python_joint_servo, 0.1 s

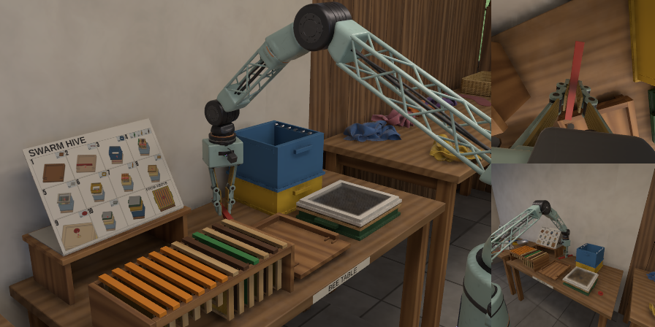R joints -2 57 77 0 46 29, 975 28 86, 1 0 -100, -46 -89 -1, 18. Torso joints 85. Base. Camera -290 1264 874, 64 -69 -34, -73 -68 -1
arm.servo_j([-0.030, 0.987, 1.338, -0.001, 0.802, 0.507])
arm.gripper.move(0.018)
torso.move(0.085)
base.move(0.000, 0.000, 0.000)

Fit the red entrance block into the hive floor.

arm.servo_j([-0.027, 0.926, 1.445, 0.001, 0.774, 0.669])
arm.gripper.move(0.000)
